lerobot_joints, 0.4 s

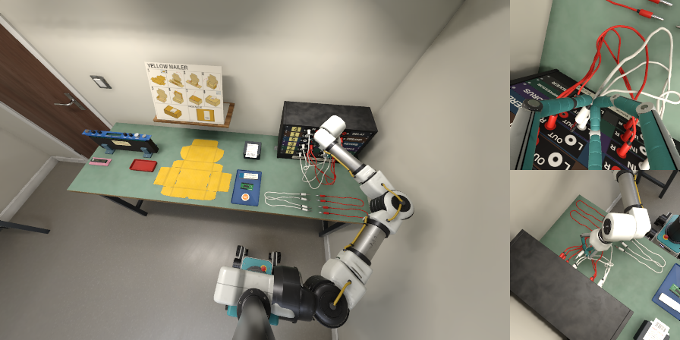R joints 99 42 -92 89 74 -98 -42, 712 -332 1049, 20 -31 -93, 9 95 -30, 0, tips 0 -11 200, 3 1 200, -4 3 201. Torso joints 350. Base. Camera 78 2 1860, 50 8 -86, 16 -99 -1
{"j1.pos": 99.2, "j2.pos": 41.6, "j3.pos": -91.6, "j4.pos": 88.7, "j5.pos": 73.5, "j6.pos": -98.0, "j7.pos": -41.8, "grip.pos": 0, "thumb_x.pos": 0.0, "thumb_y.pos": -11.3, "thumb_z.pos": 199.6, "index_x.pos": 2.8, "index_y.pos": 1.0, "index_z.pos": 199.6, "middle_x.pos": -3.7, "middle_y.pos": 2.5, "middle_z.pos": 201.0, "t1.pos": 350.5, "forward.pos": 0.0, "left.pos": 0.0, "turn_left.pos": 0.0}

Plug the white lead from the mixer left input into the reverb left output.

{"j1.pos": 99.3, "j2.pos": 38.8, "j3.pos": -93.6, "j4.pos": 82.7, "j5.pos": 73.5, "j6.pos": -96.2, "j7.pos": -55.6, "grip.pos": 10, "thumb_x.pos": 0.0, "thumb_y.pos": 1.8, "thumb_z.pos": 195.4, "index_x.pos": -13.2, "index_y.pos": -7.9, "index_z.pos": 192.5, "middle_x.pos": 14.4, "middle_y.pos": -8.4, "middle_z.pos": 191.9, "t1.pos": 349.7, "forward.pos": 0.2, "left.pos": 0.0, "turn_left.pos": 0.0}
